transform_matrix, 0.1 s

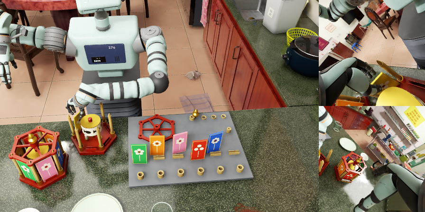R 387 -340 354, 0 0 -100, 100 0 0, 81, tips 13 -10 103, 18 89 104, 3 90 105. L 403 -127 136, -3 -4 -100, 56 83 -5, 27, tips 11 -20 105, 18 -60 106, 3 -60 105. Base. Camera 1349 159 1036, -73 6 -68, 8 100 0
right matrix: -0.001 1.000 -0.001 0.387 1.000 0.001 -0.002 -0.340 -0.002 -0.001 -1.000 0.354; gripper: 0.081; thumb: 0.013 -0.010 0.103; index: 0.018 0.089 0.104; middle: 0.003 0.090 0.105
left matrix: -0.827 0.561 -0.027 0.403 0.562 0.826 -0.044 -0.127 -0.002 -0.051 -0.999 0.136; gripper: 0.027; thumb: 0.011 -0.020 0.105; index: 0.018 -0.060 0.106; middle: 0.003 -0.060 0.105
base: 0.000 0.000 0.000

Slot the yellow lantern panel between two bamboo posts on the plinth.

left matrix: -0.827 0.561 -0.027 0.404 0.562 0.826 -0.043 -0.125 -0.002 -0.051 -0.999 0.136; gripper: 0.024; thumb: 0.011 -0.023 0.105; index: 0.018 -0.058 0.106; middle: 0.003 -0.059 0.105
